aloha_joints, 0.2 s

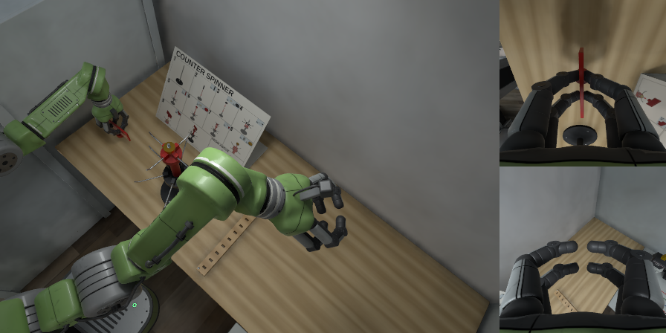R joints 30 11 87 46 123 112 -112, 549 -567 1400, 47 -67 -58, -82 -57 0, 11, tips 19 -14 130, 18 14 130, -18 14 131, -18 -14 131. L joints -3 30 12 53 141 117 -42, 615 167 919, 0 0 -100, 99 -11 0, 0, tips 19 5 145, 18 -9 146, -18 -8 146, -18 7 146. Torso joints 838. Base. Camera 306 -495 1938, 40 17 -90, 54 -84 8
[-0.056, 0.531, 0.213, 0.920, 2.456, 2.044, -0.741, 0.00, 0.019, 0.005, 0.145, 0.018, -0.009, 0.146, -0.018, -0.008, 0.146, -0.018, 0.007, 0.146, 0.521, 0.197, 1.526, 0.796, 2.143, 1.961, -1.961, 0.09, 0.019, -0.014, 0.130, 0.018, 0.014, 0.130, -0.018, 0.014, 0.131, -0.018, -0.014, 0.131, 0.838, 0.000, 0.000, 0.000]

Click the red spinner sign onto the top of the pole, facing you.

[-0.058, 0.530, 0.216, 0.921, 2.453, 2.050, -0.743, 0.00, 0.018, -0.025, 0.124, 0.018, 0.034, 0.112, -0.018, 0.036, 0.111, -0.018, -0.037, 0.110, 0.522, 0.196, 1.527, 0.797, 2.144, 1.961, -1.961, 0.09, 0.019, -0.013, 0.130, 0.018, 0.013, 0.130, -0.018, 0.014, 0.131, -0.018, -0.014, 0.131, 0.838, 0.000, 0.000, 0.000]
